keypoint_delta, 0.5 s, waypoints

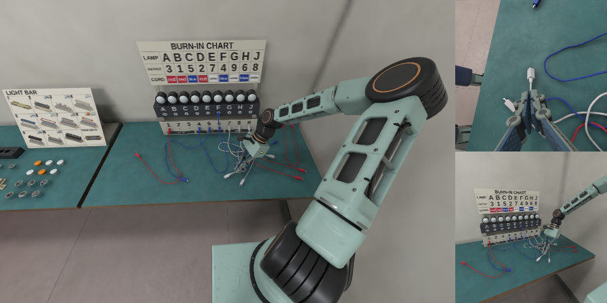R 52 655 445, -41 89 -18, -39 1 92, 1. Camera 708, 0 77 64, 100 0 0

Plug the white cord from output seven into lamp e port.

R476516523510497479506496466
